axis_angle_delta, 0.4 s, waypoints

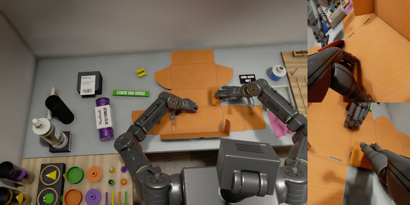R 540 -177 826, -4 -9 -100, 41 91 -9, 24, tips 47 87 62, 25 123 76, 2 125 90, -15 120 85, -34 103 72. L 504 56 794, 2 -1 -100, -13 99 -1, 81, tips 12 10 103, 18 -88 105, 3 -90 105, -11 -90 102, -24 -88 86. Base. Camera -39 188 2113, 42 3 -91, -4 -100 -5

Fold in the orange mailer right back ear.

right position: 1.2 1.8 -2.6; rotation: -0.89 0.46 0.00 2.5; gripper: 2.5; thumb: 0.1 0.0 0.0; index: -0.2 -0.2 0.5; middle: 0.3 0.5 -0.8; ring: 0.0 -0.1 0.0; little: 0.0 0.0 0.0
left position: 0.0 0.2 -1.5; rotation: 0.93 0.37 0.05 3.6; thumb: 0.0 -0.1 0.1; index: 0.0 -0.2 0.0; middle: -0.3 -0.3 0.1
base: 0.0 0.0 0.0
